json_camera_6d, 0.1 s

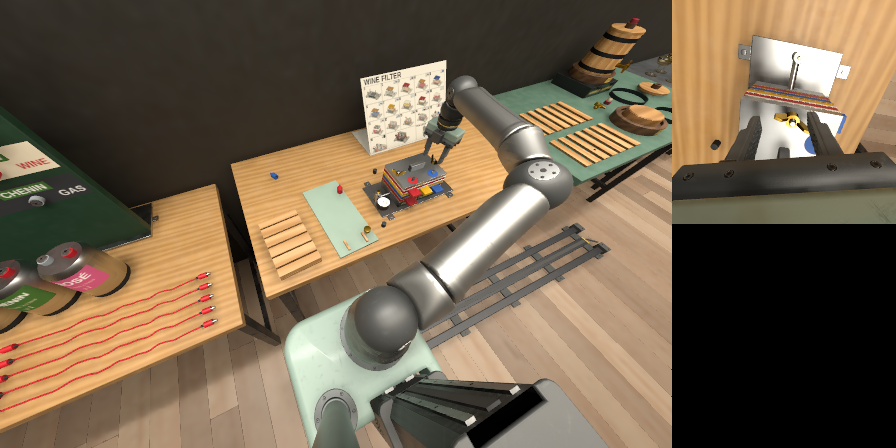R 355 -248 816, 1 56 83, 64 64 -43, 53. Base. Camera 677, 0 -56 -83
{"arm": {"position": [0.355, -0.248, 0.816], "rotation": [0.769, -0.534, 0.350, 0.639, 0.637, -0.432], "gripper": 0.053}, "base": [0.000, 0.000, 0.000]}

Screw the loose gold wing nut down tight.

{"arm": {"position": [0.358, -0.239, 0.814], "rotation": [0.692, -0.603, 0.396, 0.722, 0.573, -0.389], "gripper": 0.053}, "base": [0.000, 0.000, 0.000]}
